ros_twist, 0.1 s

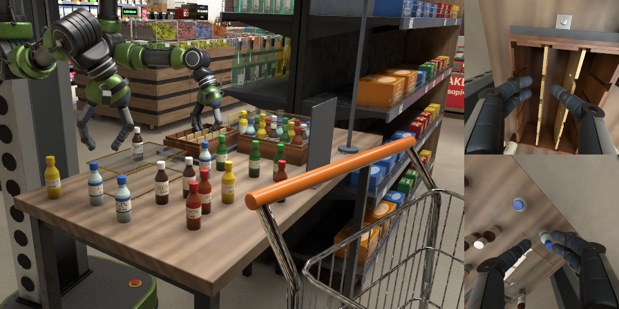R 422 -323 1004, -12 -10 -99, -76 -63 16, 32, tips 0 -25 146, 12 24 147, -12 24 147. L 410 220 900, -13 0 -99, 97 -20 -13, 29, tips 0 23 146, 12 -23 147, -12 -23 147. Base. Camera 1004 -1033 1283, -35 88 -32, 93 37 3

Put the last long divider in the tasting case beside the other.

right_twist: {linear: {x: 0.004, y: 0.001, z: -0.001}, angular: {x: 0.00, y: 0.00, z: 0.00}}
right_gripper: {position: 0.032}
right_thumb: {thumb_x: 0.000, thumb_y: 0.000, thumb_z: 0.000}
right_index: {index_x: 0.000, index_y: 0.000, index_z: 0.000}
right_middle: {middle_x: 0.000, middle_y: 0.000, middle_z: 0.000}
left_twist: {linear: {x: 0.004, y: 0.031, z: 0.070}, angular: {x: 0.00, y: 0.00, z: 0.00}}
left_gripper: {position: 0.036}
left_thumb: {thumb_x: 0.000, thumb_y: 0.009, thumb_z: -0.001}
left_index: {index_x: 0.000, index_y: 0.016, index_z: -0.007}
left_middle: {middle_x: 0.000, middle_y: 0.017, middle_z: 0.007}
cmd_vel: {linear: {x: 0.000, y: 0.000}, angular: {z: 0.00}}
